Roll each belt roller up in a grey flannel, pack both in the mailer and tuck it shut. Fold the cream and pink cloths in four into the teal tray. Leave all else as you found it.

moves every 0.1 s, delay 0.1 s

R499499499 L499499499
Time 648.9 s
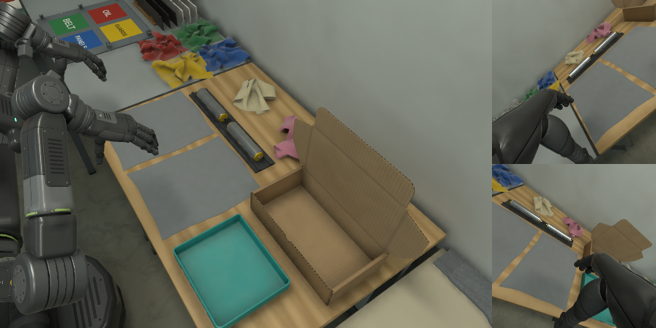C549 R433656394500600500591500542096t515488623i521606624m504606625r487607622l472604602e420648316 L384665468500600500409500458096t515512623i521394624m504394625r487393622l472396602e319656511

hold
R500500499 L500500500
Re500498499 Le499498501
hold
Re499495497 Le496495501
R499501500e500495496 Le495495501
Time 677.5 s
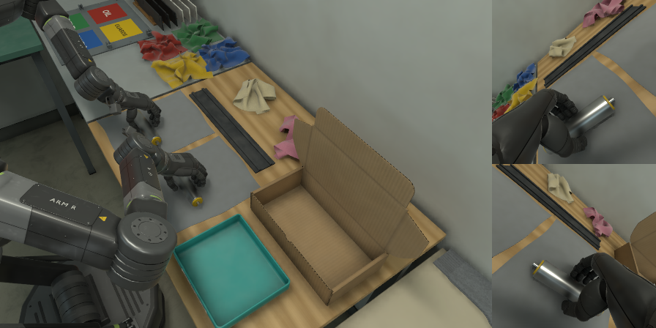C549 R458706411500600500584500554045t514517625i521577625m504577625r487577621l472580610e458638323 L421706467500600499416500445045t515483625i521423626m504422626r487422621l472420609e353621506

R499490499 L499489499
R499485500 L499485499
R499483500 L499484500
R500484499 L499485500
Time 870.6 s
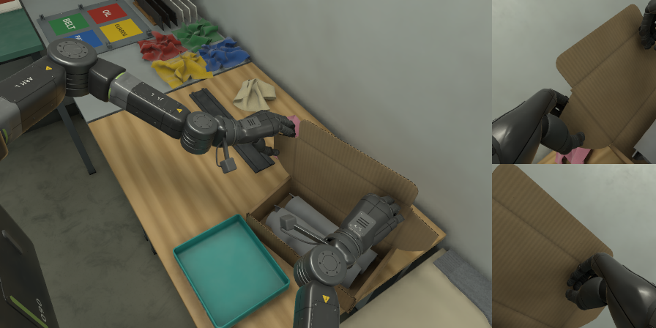C549 R567664360552571548551429548004t515537625i521556625m504556625r488557622l473559610e513652247 L523667408553582520424557470030t515475624i521431625m504431625r487430622l472429609e408619420

L505499490501502500500e507498498
L505499491501502500500e507497498
L505499491500502500500
Rm499500501 L505499491500502500500
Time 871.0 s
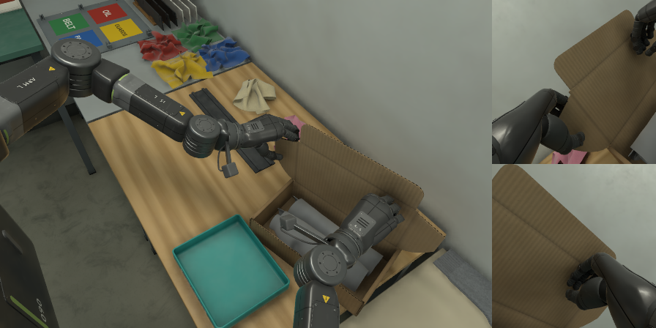C549 R567664360552571548551429548004t515537625i521556625m505556625r488557622l473559610e513652247 L525667404554582519423557472030t515475624i521431625m504431625r487430622l472429609e411619419

L506499492501502500500
Rm499500500 L507499493501502500500
L506499494500502500500
L505499496
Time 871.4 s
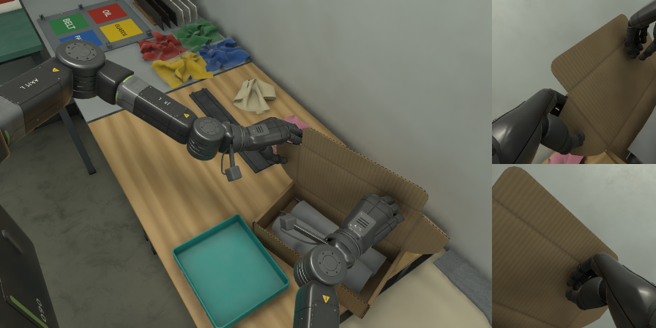C549 R567665360552571548551429548004t515537625i521556625m504556625r488557622l473559610e513652247 L528667401555582517422557475029t515475624i521431625m504431625r487430622l472429609e413619418

hold
hold
L499499499
hold
hold
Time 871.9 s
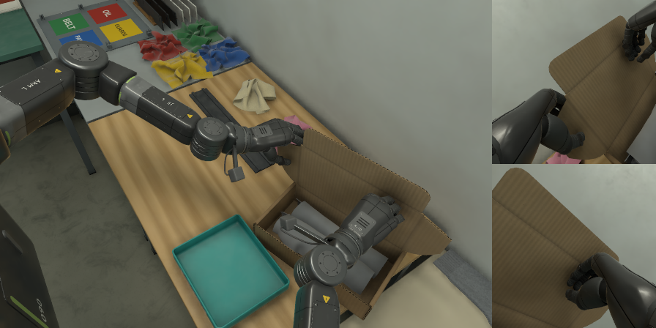C549 R567665360552571548551429548004t515537625i521556625m504556625r488557622l473559610e513652247 L529667401555582517422557475029t515475624i521431625m504431625r487430622l472429609e414619418

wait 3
Li500500499
hold
Li500499500
hold
hold
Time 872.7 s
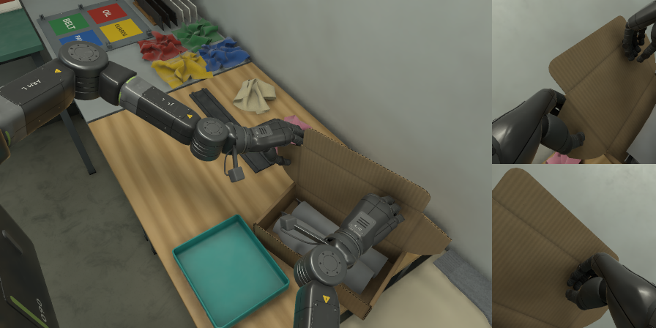C549 R567665359552571548551429548004t515537625i521556625m504556625r488557622l473559610e513652247 L529667401555582517422557475030t515475624i521430625m504431625r487430622l472429609e414619418

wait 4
Li499501500
hold
hold
hold
